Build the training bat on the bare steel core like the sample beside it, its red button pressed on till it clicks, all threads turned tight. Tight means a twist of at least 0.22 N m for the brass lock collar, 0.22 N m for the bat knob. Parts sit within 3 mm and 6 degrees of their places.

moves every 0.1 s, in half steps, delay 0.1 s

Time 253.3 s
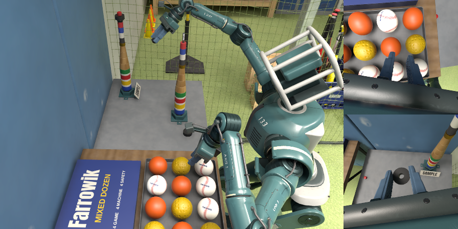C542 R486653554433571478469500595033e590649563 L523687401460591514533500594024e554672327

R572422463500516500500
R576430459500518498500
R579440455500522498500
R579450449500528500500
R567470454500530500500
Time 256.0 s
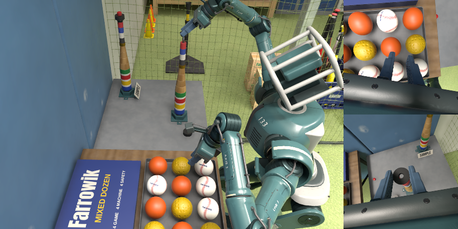C542 R517637536429570506508500600033e609640564 L523687401460591514533500594024e554672327

R500538500
R500534500
R500522500500500498520
R500510500
R500504500500500500500
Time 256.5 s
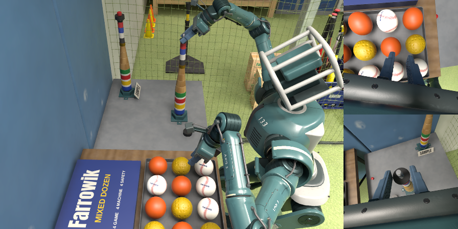C542 R517644536430571506508500600042e610644567 L523687401460591514533500594024e554672327

hold
hold
hold
R516500498500498500500
R533504491500496500512
R552516481500492500500
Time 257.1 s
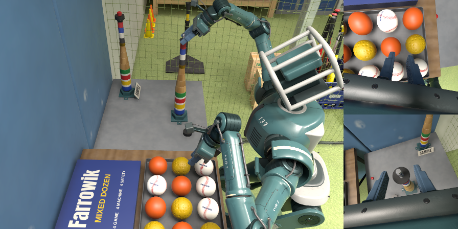C542 R518645536430571505507500600053e611644568 L523687401460591514533500594024e554672327

R561532468500484500500e528540525
R557556453500476500500
R544580444500468498500
R528596438498464498500
R516602441498464500500
